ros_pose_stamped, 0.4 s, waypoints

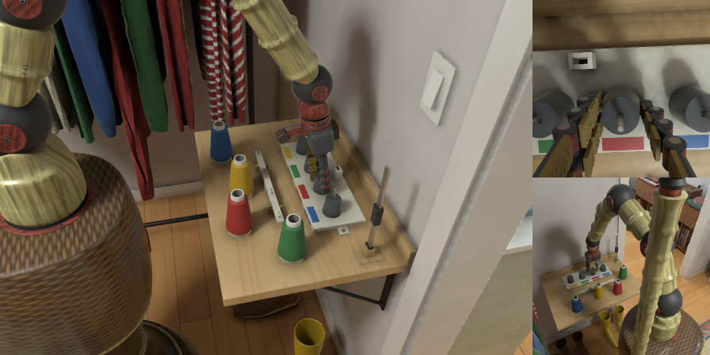R 646 -13 46, 16 -2 -99, -15 -99 0, 41. Base. Camera 221 -722 786, 27 69 -67, 93 -37 0
pose: {position: {x: 0.6459, y: -0.0129, z: 0.0456}, orientation: {x: 0.994, y: -0.076, z: 0.078, w: 0.004}}
gripper: {position: 0.0414}
base: {forward: 0.0000, left: 0.0000, turn_left: 0.000}

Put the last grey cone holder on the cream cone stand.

pose: {position: {x: 0.6463, y: -0.0128, z: 0.0460}, orientation: {x: 0.994, y: -0.076, z: 0.078, w: 0.005}}
gripper: {position: 0.0616}
base: {forward: 0.0002, left: 0.0000, turn_left: 0.000}
